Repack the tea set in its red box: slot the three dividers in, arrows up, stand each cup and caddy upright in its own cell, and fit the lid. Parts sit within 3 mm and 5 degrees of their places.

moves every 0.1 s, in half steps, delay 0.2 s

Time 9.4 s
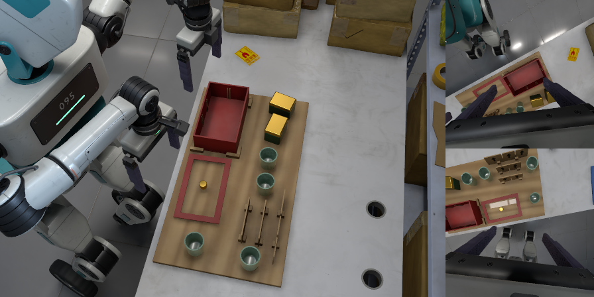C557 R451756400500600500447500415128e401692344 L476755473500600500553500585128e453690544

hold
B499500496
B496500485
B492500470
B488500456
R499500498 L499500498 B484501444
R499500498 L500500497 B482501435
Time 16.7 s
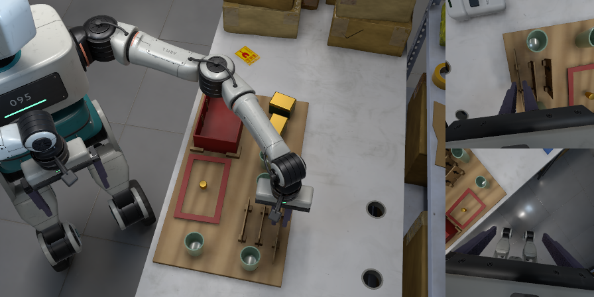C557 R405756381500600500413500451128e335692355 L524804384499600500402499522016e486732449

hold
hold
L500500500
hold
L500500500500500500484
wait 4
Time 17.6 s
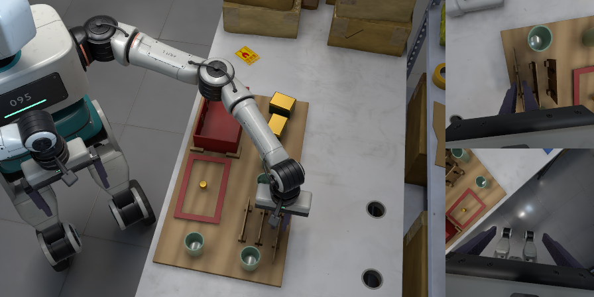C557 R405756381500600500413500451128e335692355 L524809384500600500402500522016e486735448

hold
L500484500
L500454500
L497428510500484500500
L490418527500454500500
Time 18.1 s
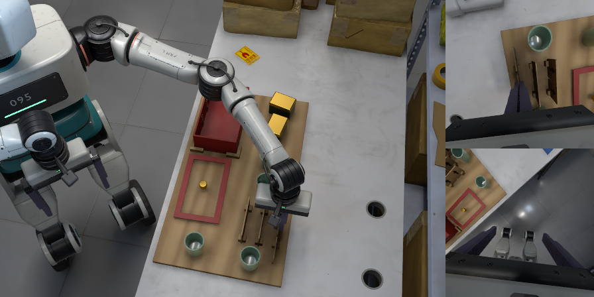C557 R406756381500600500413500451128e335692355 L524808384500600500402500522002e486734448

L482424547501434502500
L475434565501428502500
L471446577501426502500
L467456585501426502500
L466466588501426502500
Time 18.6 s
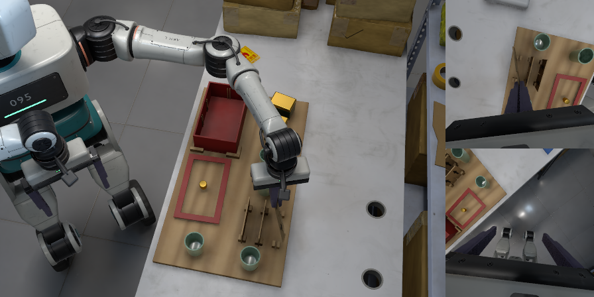C557 R405756381500600500413500451128e335692355 L521788394500600500402500479002e491726462

L466472590501426502500
L464478591500426503500
L464482591501426504500
L464486591502426503500
L464490591502426503500
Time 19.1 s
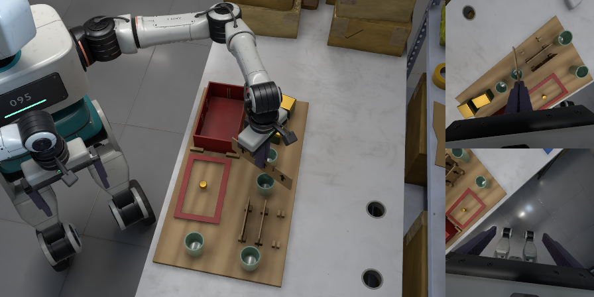C557 R405756381500600500413500451128e335692355 L512779418500600499439500421002e491725489

L465494593501426502500
L464498594501426502500
L464504594501426502500e457512584
Re501500502 L465506593502426503500e451520579
L464512591502426503500
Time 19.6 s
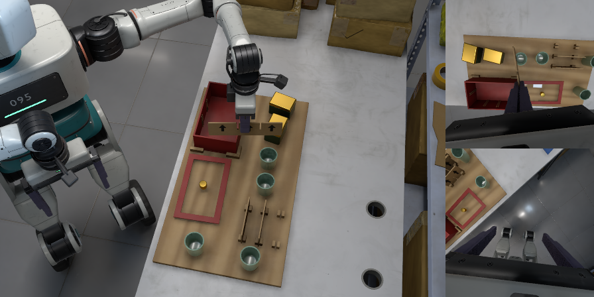C557 R405756381500600500413500451128e335692355 L502776443500600499504499400002e484727514

L465522589501426502500
L469532581503426500500
L475538562501426502500e444512549
L484538540501428502500e458510534
L494530519501428502500e478504518
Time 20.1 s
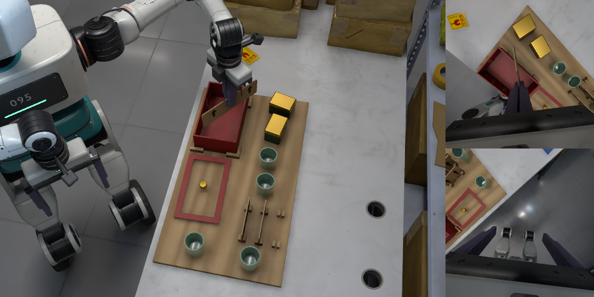C557 R405756381500600500413500451128e335692355 L493781467500600499568500426002e467731536

L498520504500444500500
L500514500500472500500
L500510500
L500510500
L500506500
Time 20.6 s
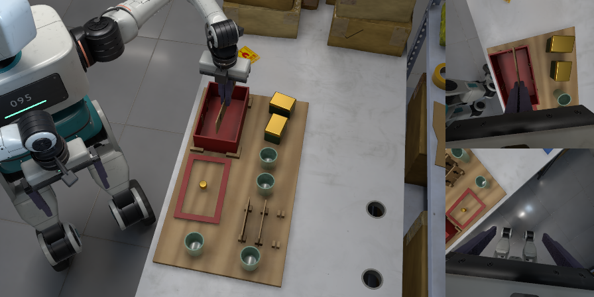C557 R405756381500600500413500451128e335692355 L491788472499600500596500471002e461732541

L500502500
hold
hold
L488512501500492500500
L478522503500486500500
L482522503500490500500
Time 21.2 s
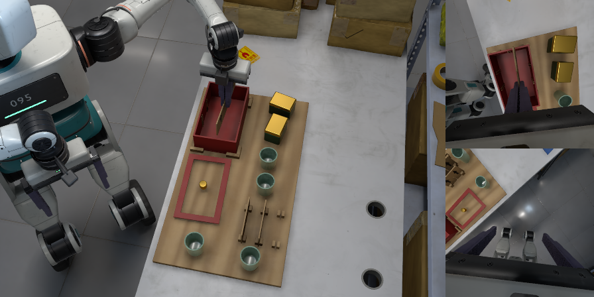C557 R405756381500600500413500451128e335692355 L491790472499600499596501472002e461732541

L493518500
L500518500
L500516500
L500508500
hold
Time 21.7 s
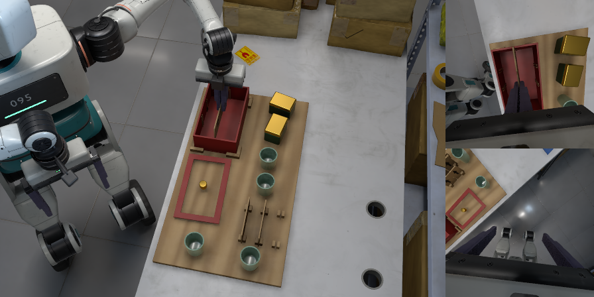C557 R405756381500600500413500451128e335692355 L487795473499600500598501478002e459731542

hold
L500516500
L500532500e498506501
L500540500
L502538499
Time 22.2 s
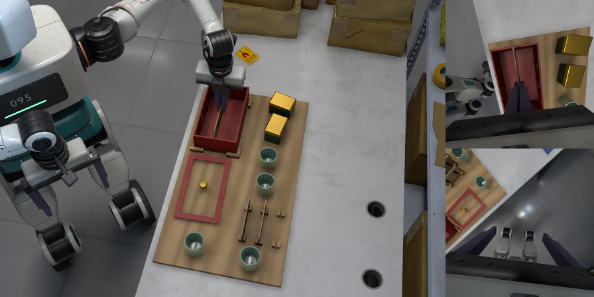C557 R405756381500600500413500451128e335692355 L487798473499600500598501478002e459731542

L500534500
L500528500
L500516500
L500506500
hold
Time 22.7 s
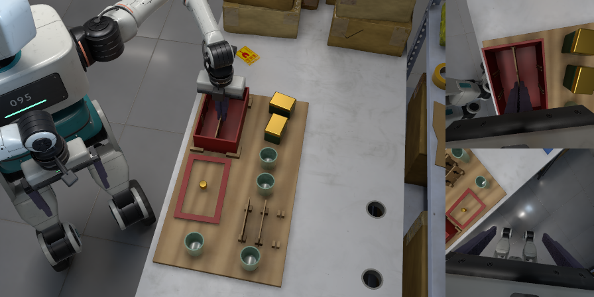C557 R405756381500600500413500451128e335692355 L488808473499600500598501478002e459731542

hold
L500500500500500500514
hold
hold
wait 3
L500484500
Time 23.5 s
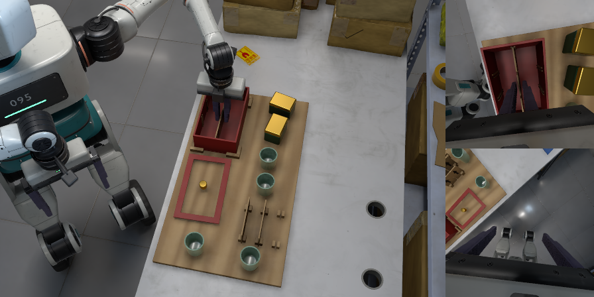C557 R405756381500600500413500451128e335692355 L487808473499600500598501478016e459731542

L500456500
L501442494500518500500e502506499
L504446485500548500500e515504490
L507456465500568500500e533500477
L511464446500574500500e554496455
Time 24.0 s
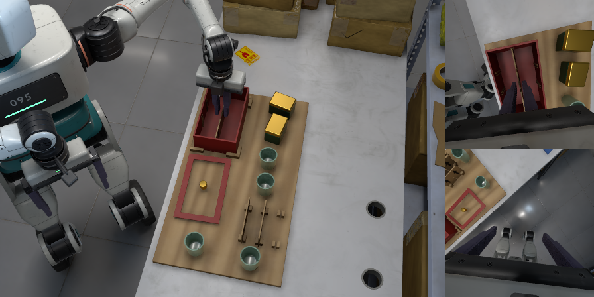C557 R405756381500600500413500451128e335692355 L488799472500600500595500468016e459731542

L515472431500574500500e562492446
L516480425500574500500e562492439
L516484422500576500500
L517488420500576500500
L517492420500574500500
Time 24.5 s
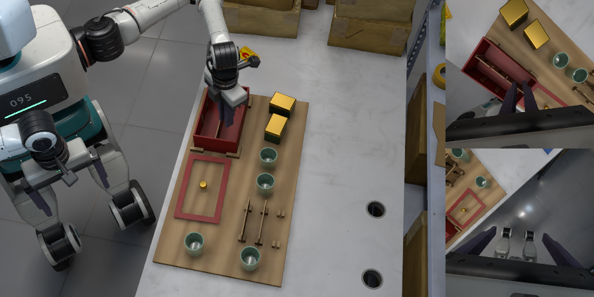C557 R405756381500600500413500451128e335692355 L491791455499600500552500415016e473730530

L517494420499574498500
L517496420497574500500
L517498420497574500500
L517502420499576498500
L517504420499576498500e522490423
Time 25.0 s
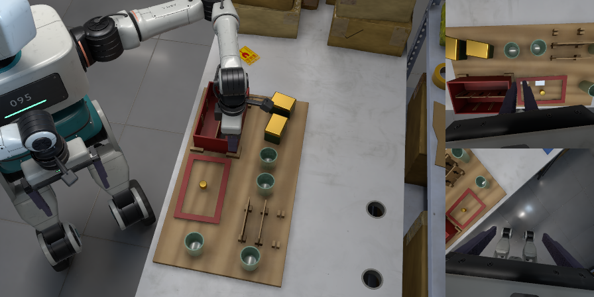C557 R405756381500600500413500451128e335692355 L496789433499600501484500401016e486727509

L515506421497574500500e516486425
L518506421497574500500e513492425
L518510421499576498500
L515514421499576498500
L514520426500574500500
